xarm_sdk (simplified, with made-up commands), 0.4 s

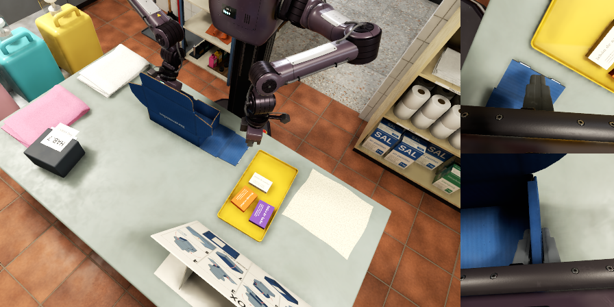R 505 -102 881, 50 0 -87, -1 -100 0, 13. L 492 276 929, 0 0 -100, 92 40 1, 0. Base. Camera 1046 426 1749, -49 -19 -85, -49 86 9
right.set_servo_cartesian([505.4, -102.3, 880.8, -179.7, -30.0, -1.0])
right.set_gripper_position(99)
left.set_servo_cartesian([491.5, 275.6, 929.2, 179.7, -0.1, 113.5])
left.set_gripper_position(0)
base.move(0.0, 0.0, 0.0)

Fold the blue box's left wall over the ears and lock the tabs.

right.set_servo_cartesian([507.9, -102.9, 873.0, -179.8, -30.9, -1.2])
right.set_gripper_position(98)
left.set_servo_cartesian([502.7, 282.0, 905.0, 179.9, 0.0, 158.4])
base.move(0.1, 0.1, 0.0)
